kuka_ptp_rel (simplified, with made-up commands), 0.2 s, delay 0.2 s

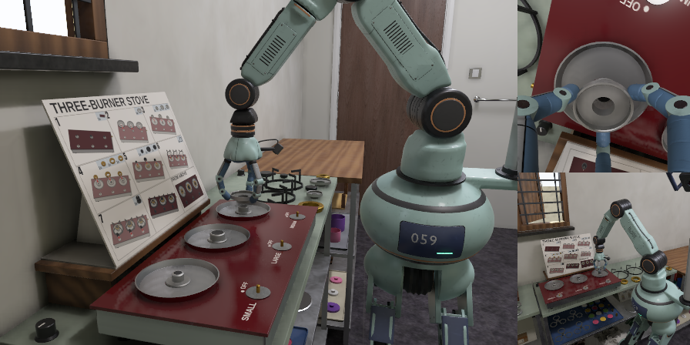R joints 75 31 110 11 37 -79, 103 -459 120, 0 0 -100, 100 -9 0, 62, tips 0 -39 146, 33 19 146, -34 19 146. Torso joints 285. Base. Camera 1058 -166 408, -94 -25 -23, -26 97 0

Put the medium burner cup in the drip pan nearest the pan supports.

PTP_REL {A1 0.06, A2 -0.01, A3 0.06, A4 0.02, A5 -0.04, A6 -0.08}
GRIP(47.0)
